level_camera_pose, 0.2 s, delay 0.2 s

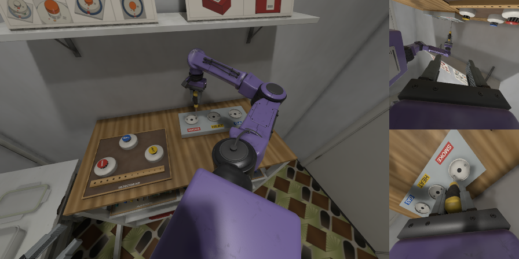R 8 437 604, 0 100 0, -91 0 42, 30. L -344 453 10, 46 6 89, -89 1 46, 60. Base. Head -62 49. Camera 646, 0 76 66, 100 0 0
R502609401500600500409500542030 L414613253546506589411501546060 B500500500 E500500

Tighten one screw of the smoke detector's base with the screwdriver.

R502609402500600500438500578020
